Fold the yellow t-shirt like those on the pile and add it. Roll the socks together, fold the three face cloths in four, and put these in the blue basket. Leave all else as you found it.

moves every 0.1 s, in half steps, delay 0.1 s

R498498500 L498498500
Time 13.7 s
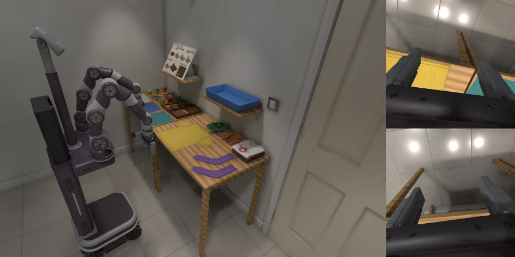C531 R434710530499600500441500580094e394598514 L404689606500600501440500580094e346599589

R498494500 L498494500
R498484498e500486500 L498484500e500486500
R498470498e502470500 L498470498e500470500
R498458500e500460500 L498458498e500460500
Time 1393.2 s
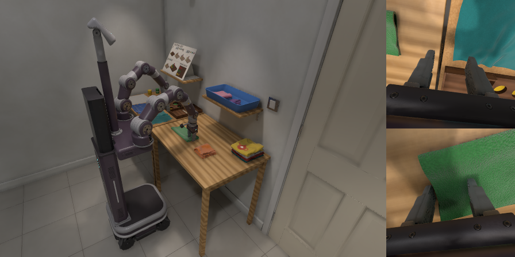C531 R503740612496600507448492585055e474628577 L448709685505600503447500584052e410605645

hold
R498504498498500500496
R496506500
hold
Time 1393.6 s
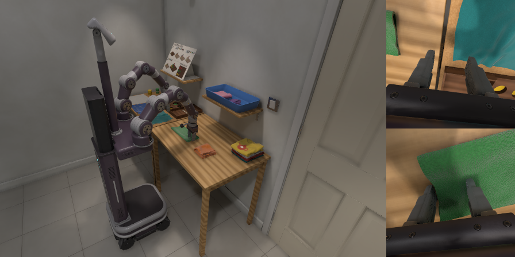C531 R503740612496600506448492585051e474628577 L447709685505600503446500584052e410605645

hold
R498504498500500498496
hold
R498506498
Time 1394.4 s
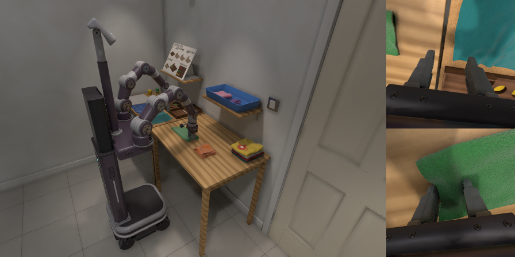C531 R502740613496600507448492585043e474628577 L447709685505600503446500584052e410605645

hold
R498506498498500500497
R496506498
hold
R498506498
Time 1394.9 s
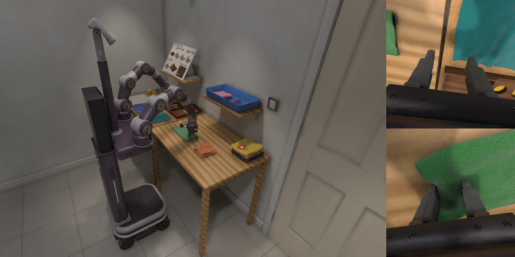C531 R502740613496600506448492585039e474628577 L447709685505600503446500584052e410605645

R498506498500500500496
R496506498
hold
hold
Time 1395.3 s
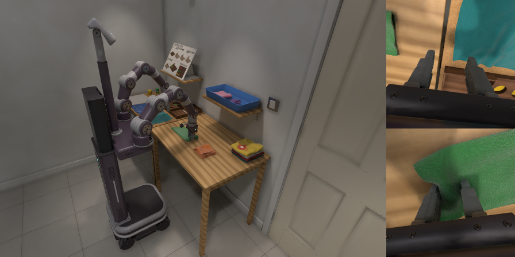C531 R502739613496600507448492585035e474628577 L447709685505600503446500584052e410605645

R498506498498500500496
hold
R498506498
hold
R498506498498500498497
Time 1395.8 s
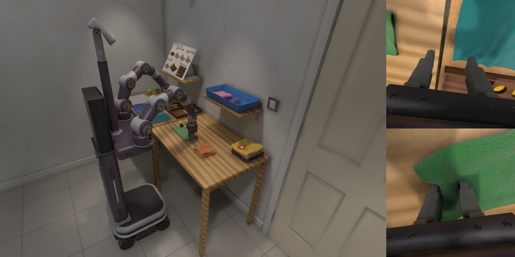C531 R502739614496600507448492585031e474628577 L447709685505600503446500584052e410605645

hold
hold
R498506498
R498506498500500500496
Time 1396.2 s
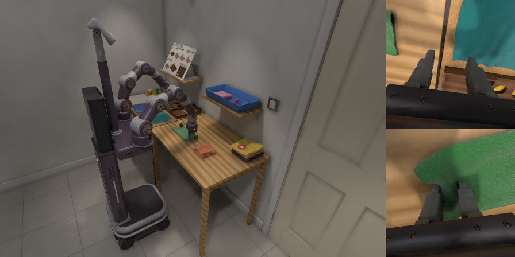C531 R502739614496600506448493585028e474628578 L447709685505600503446500584052e410605645

R496506498
hold
hold
R498506498498500500496
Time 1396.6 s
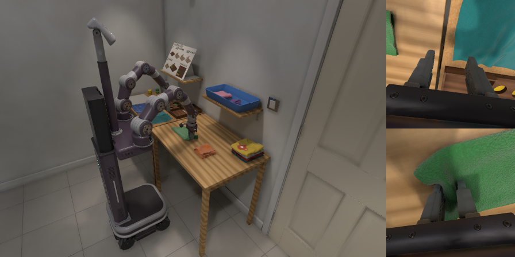C531 R502739614496600507448492585024e474628578 L448709685505600503446500584052e410605645

hold
hold
hold
R498506498500500500496
R496506498
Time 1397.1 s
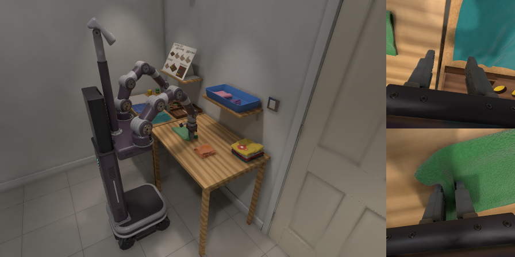C531 R502739614496600506448493585020e474628578 L447709685505600503446500584052e410605645

hold
R498506496498500500500
R498506498498500500496
R496506498
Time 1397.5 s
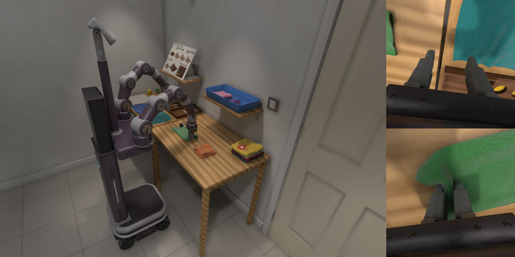C531 R502739614496600507448492585014e473628578 L447709685505600503446500584052e410605645

hold
hold
R498506498500500500496
R496506498500500500505
R498506498498500500490
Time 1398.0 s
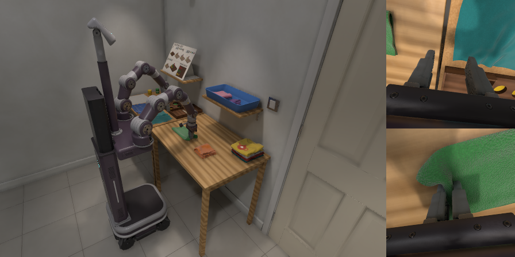C531 R501739615496600507448492585013e473628578 L447709685505600503446500584052e410605645

R498508496498500500494
R498506496500500500495
R498506496500500500495
R498508496498500500495
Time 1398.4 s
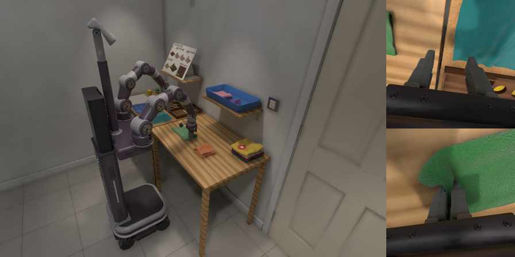C531 R501739615496600507449492585010e473628578 L447709685505600503446500584052e410605645

hold
R498506496
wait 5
R498494498498500498500
R496484500494500497500
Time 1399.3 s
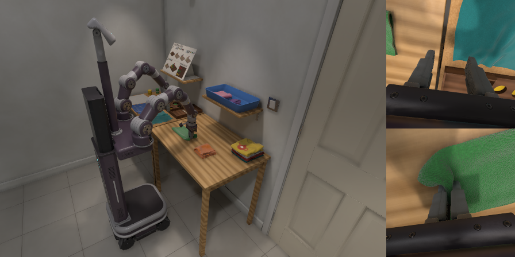C531 R501739615496600507449492586010e473628578 L447709685505600503446500584052e410605645

R492470505491500495500
R491456509489500495500
R485450514492500497500
R482450522
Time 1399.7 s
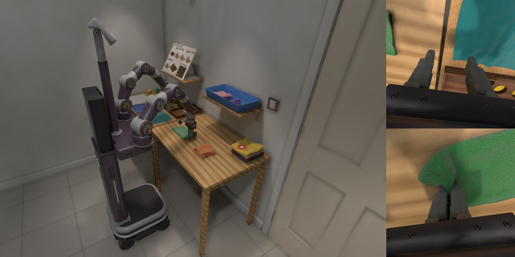C531 R500733616499600501449498586010e470625579 L448709685505600503446500584052e410605644

R477458526
R473464533
R472470537
R470478539
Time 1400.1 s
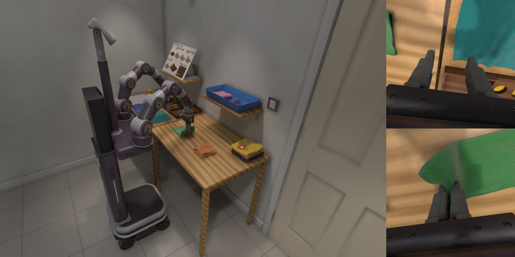C531 R496724622500600500449500586010e465620580 L448709685505600503446500584052e410605645

R468488541500502500500
R468496541
R466504540
R468510539
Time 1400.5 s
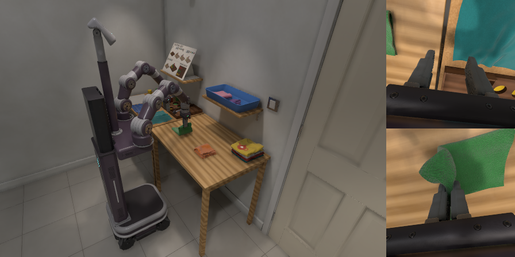C531 R489721632500600499450500586010e460622584 L448709685505600503446500584052e410605644

R472522537500502500500
R475534533
R480542524
R485544516
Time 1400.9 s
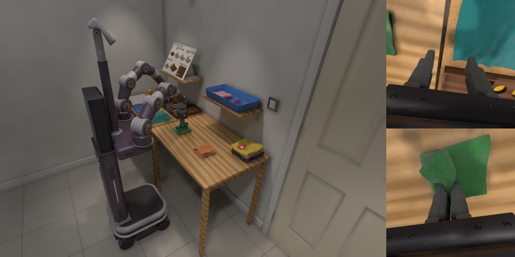C531 R483726640500600499450501587010e458628590 L447709685505600503446500584052e410605644

R493536507
R496526500
hold
R500502498
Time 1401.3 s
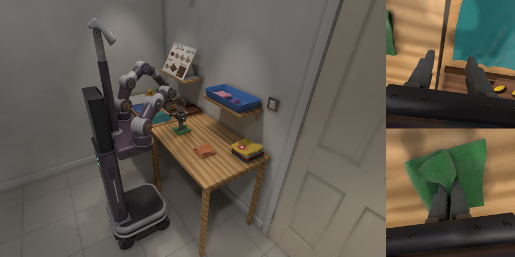C531 R481734643500600499450500587010e457634593 L448709685505600503446500584052e410605644

hold
hold
R500500496
hold
R498498498500500500510
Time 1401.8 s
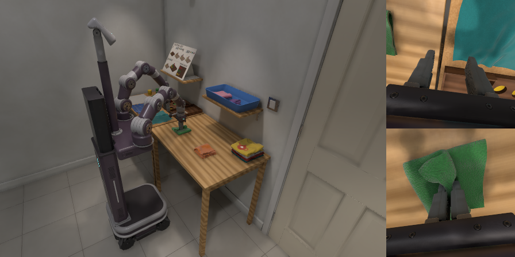C531 R481735643500600500450500587010e457634593 L447709685505600503446500584052e410605644

R496498502500502500500
R495496509500502500512
R493496511
R491498511500500500513
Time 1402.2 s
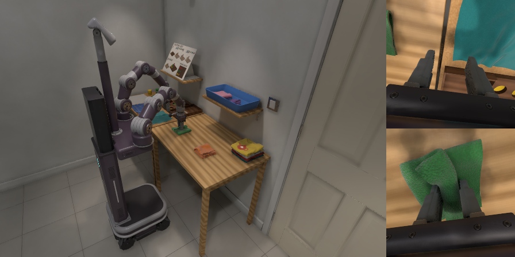C531 R480735644500600500451500587032e457635594 L448709685505600503446500584052e410605644

R491498511
R493498511502500498514
R493498511
R491498511500500500513
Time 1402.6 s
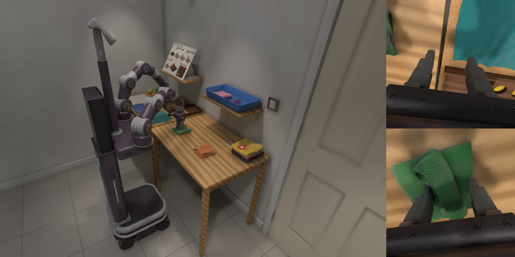C531 R478735647501600500451500587059e456636595 L447709685505600503446500584052e410605644

R491496511
R493496509500500500507
R495496507
R496496504
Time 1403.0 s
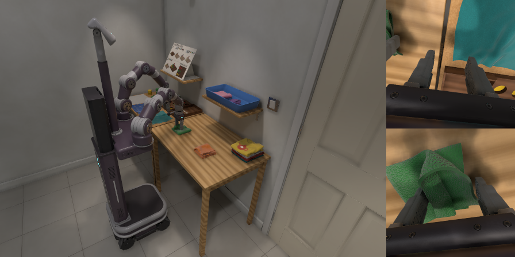C531 R477734650500600499451501587079e455638597 L447709685505600503446500584052e410605644

hold
hold
hold
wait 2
R500498496
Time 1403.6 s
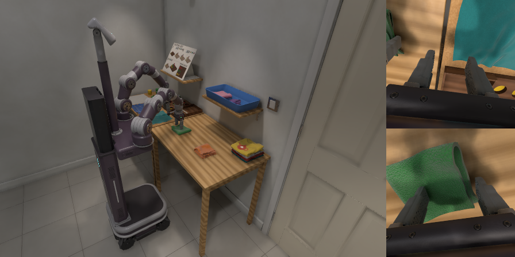C531 R476734650500600499451501587079e454639597 L447709685505600503446500584052e410605644

hold
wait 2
R500482496
R502464496502500502495 L502498496
R505450489500498500500 L505498491502500502500
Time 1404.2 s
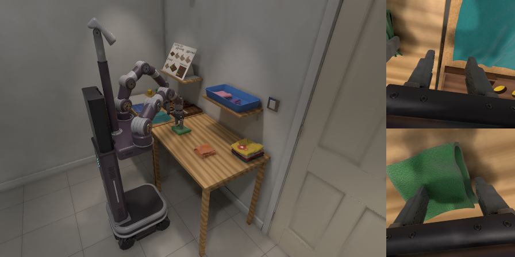C531 R477732650500600500451500587079e454637596 L448709685505600503446500584052e410605644

R512442477498498498492 L511498485
R527444451498498496500 L523498472502498504500
R541454428496498496496 L536500456504498504500
R550470419496498496500 L541500448504500502500
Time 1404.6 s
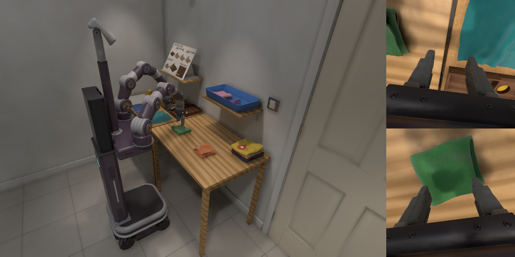C531 R481721643502600499450502587065e455627591 L452709681503600504446498584052e412605643

R552482416495498494500 L539500448504500502500
R548492419493500495500 L537502450504500502500
R547498423494500497495 L537504452502500502500
R549500423494498497500 L537506450502500502500
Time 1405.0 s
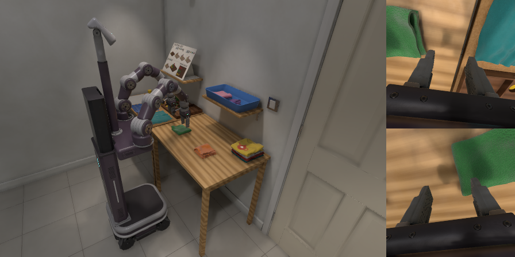C531 R492717626505600496449506586060e459618582 L460710670501600508446494584052e417605636

R549500423493498495497 L537508448504500502500
R548500421493500495500 L539510448504500504500
R548500421495500494500 L539510448504500504500
R548500421496500496500 L539512446504500502500
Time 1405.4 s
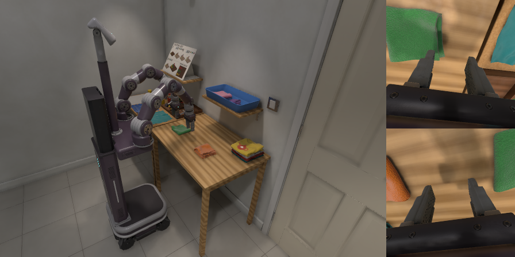C531 R502718609508599493449510585057e464614575 L469712659498599511446490583052e424608631

R549502423494500497497 L539514446504502502500
R547508427493498495500 L541518446506502503500
R545520427493498493500 L541522446506502503500
R545530427493498493500 L543528443506502503500
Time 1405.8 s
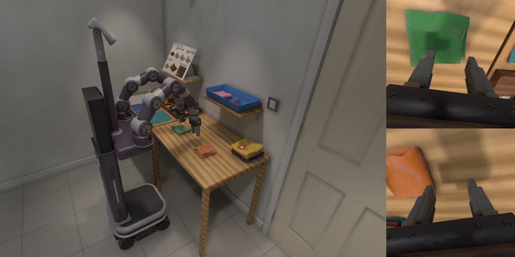C531 R512719593511599490448514584054e469612567 L478716647496599516447484583052e431612624

R541534432493498493500 L541532444506502503500
R531530447 L532526457506500501500
R521520466496500496500 L519516472
R508510483 L507508487500502500500
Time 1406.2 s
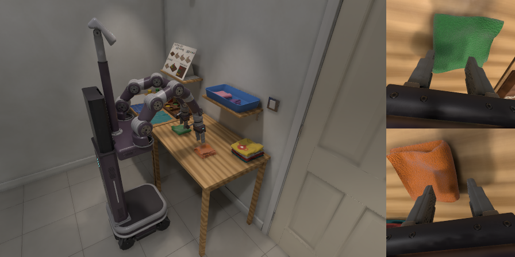C531 R521726581514598487448519583054e475615563 L487722637493598521447479582052e439619617

hold
L498498500500500500500
L498498500
hold
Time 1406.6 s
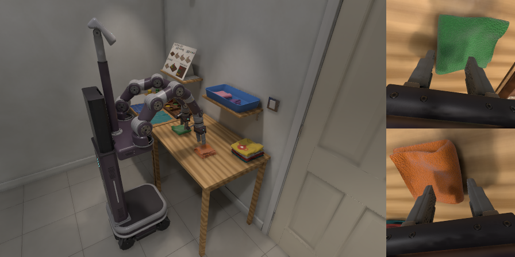C531 R521727579515598485448520583054e476616563 L487723636493598521448479583052e440621616

hold
hold
hold
R496498502 L496498502
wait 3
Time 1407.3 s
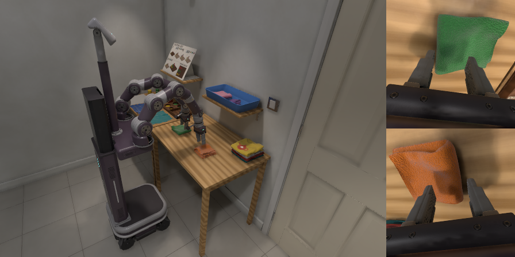C531 R521727580515598485448520583054e476617563 L487723636493598521448479583052e440621616

R498502500 L500506498
R500508500 L502514496500498498500
R500518498 L504526496500496498500
R500524498 L504534498500496500500
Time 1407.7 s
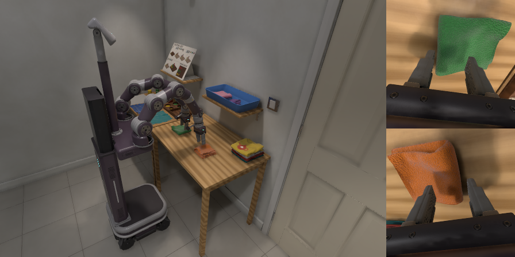C531 R521728580515598485448520583054e477617563 L487725636493598521447479582052e441622616

R500530500 L502540498498496500500
R498532500 L500538500498496500500
R498524498498500500500 L498528500500496500500
R498514498 L496518500500498500500
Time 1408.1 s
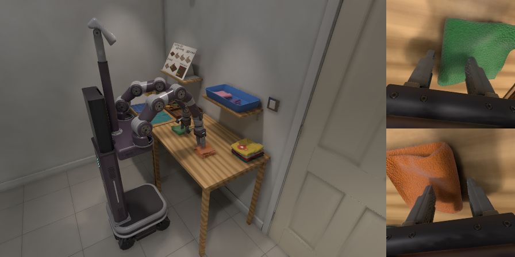C531 R521734580515598485448520583054e479622565 L489733635492598519445479581052e444628616

R498506498
L498500500
hold
hold
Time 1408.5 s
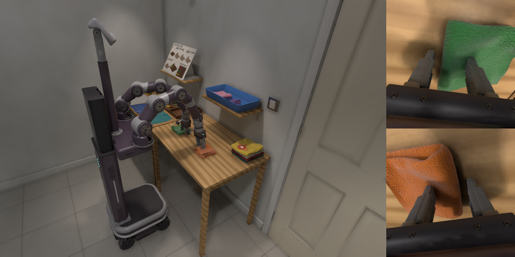C531 R522737579515598484448521583054e480624565 L488736635492598519444479580052e445630617

R498500500 L498500500
R498502500 L498502500
R500502500 L498504502
R500502498
R498504498 L498502500
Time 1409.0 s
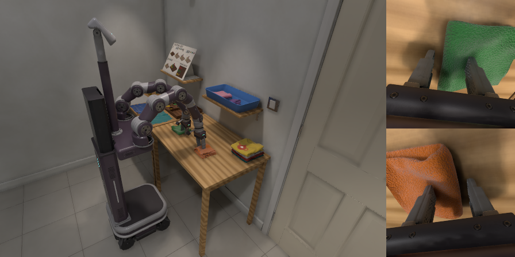C531 R522737579515598484448521583054e480624565 L488736636492598519444479580052e445631617

R498504500 L498502500
R500502498500500502500
R500502496 L496500502
R502502496500500500495 L496502504500500500497
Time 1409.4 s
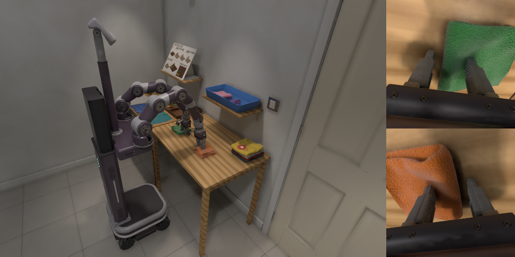C531 R522738579514598484448521583054e480625565 L488737636492598519444479580052e445631617

R502500496 L494502505
R502500496500502500495 L496500502498500500496
L496500502
R500502496502500500496 L496500504500500500496
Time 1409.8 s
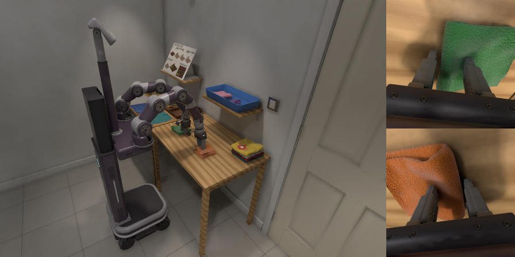C531 R522738578514598484448521583045e481625565 L488737636491598519444479580045e445631618

R502502496 L494502505
R502500496500500500496 L494502503500500500496
R501500494 L496500502
R502502496500500500496 L496500502500500500496
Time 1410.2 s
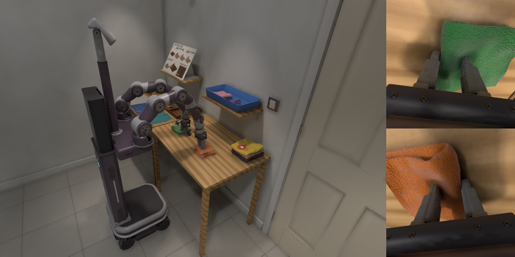C531 R523738578514598484448521583037e481625564 L487737637491598519444479580037e445631618

R502502496 L494502503
R500502496500500500496 L494502503500500500496
R501502494 L494502505
R501502494502500500496 L496502504498500500495
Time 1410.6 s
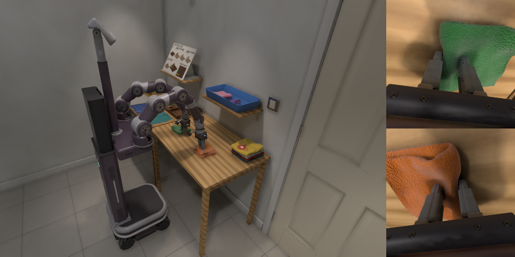C531 R523738577514598484448521583029e481625564 L487737638491598520444479580029e445631618

L496502502
R500500496500500500496 L496502502500500498496
R502502496 L494502505
R502502496500500500496 L494502503500500500495
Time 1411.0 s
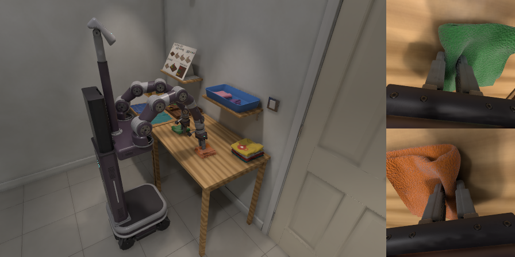C531 R524738576514598485448521583021e482625563 L486737639492598519444479580022e444630619

R499502494 L494504503
R500502496500500500494 L496504502500500500494
R500502496
L496504500
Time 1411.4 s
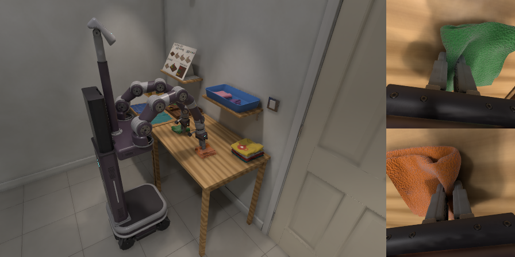C531 R524738575515598485448521583014e482625563 L486736640492598520444479580016e444630619

L496504500498500500500
R498504498500500502495 L496504498498500500493
hold
R498504498500500500494 L498504498500500500493
R498502498500500500494 L498504498500500500493
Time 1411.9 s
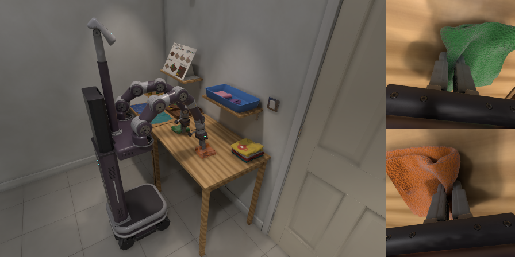C531 R524738576514598485448520583012e482625563 L486736640491598519444479580014e444630619

R498504498500500500495 L498504498498500500493
R498506498500502500495 L498504498498500500493
R498504498500502500495 L498504498500500500494
hold
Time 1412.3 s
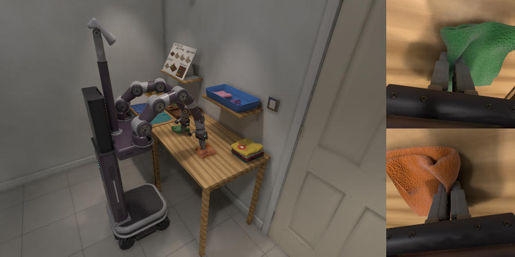C531 R524738576514598485448521583010e482625563 L486736640491598519444479580013e444630619

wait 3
R498502498
hold
R498504498
hold
hold
R500494496 L496494502496500498500
R501482492502500502500 L492480505496500496500
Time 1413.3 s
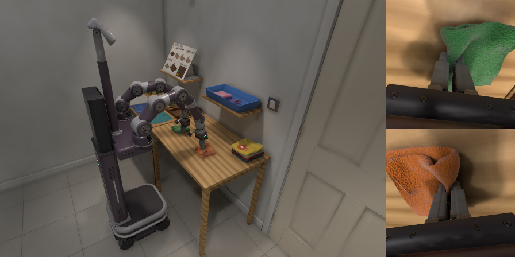C531 R524737576514598485448521583009e482624563 L486736640491598520444479580013e444630619

R507464485504500504500 L487462511494500497500
R510446481506498503500 L484444518491502495500
R512438479509498505500 L480436524491502493500
R514438477511500505500 L477438526491502493500
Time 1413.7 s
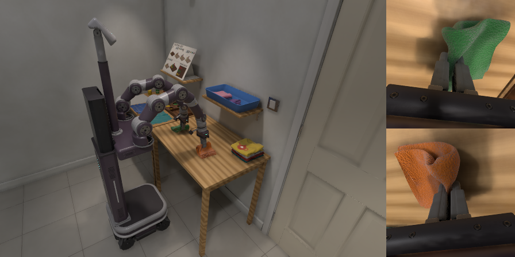C531 R526730573513598488447517583009e481619559 L484729642494599515444484581012e440623622

R512440483511500505500 L477442528491502493500
R505440491510500503500 L475442531493502493500
R499436506512500501500 L473440531493502491500
R489436515512500501500 L471438529493504491500
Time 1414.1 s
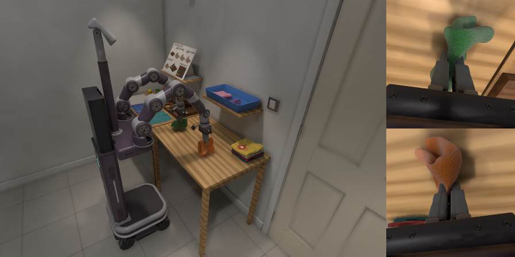C531 R529717569510599496447509584009e478610551 L479716648500600510445492583012e430612626

R484444524512500501500 L471444527495504492500
R483454530510500501500 L470454525497502494500
R481466536508500499500 L474464523497500494500
R476472543 L476468522500500496500
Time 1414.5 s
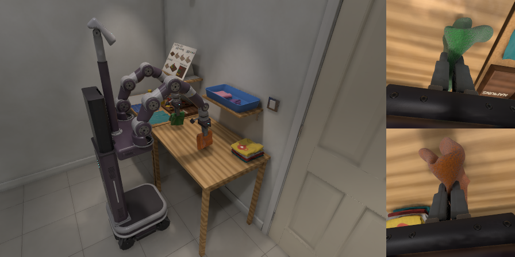C531 R526705574510599503447503585009e472603549 L472704654507600506446499584012e420603628

R469476551504500498500 L476472522502502496500
R466478558 L476476519
R460484564506500499500 L476480517500500496500
R459488568506500499500 L479484516500500496500
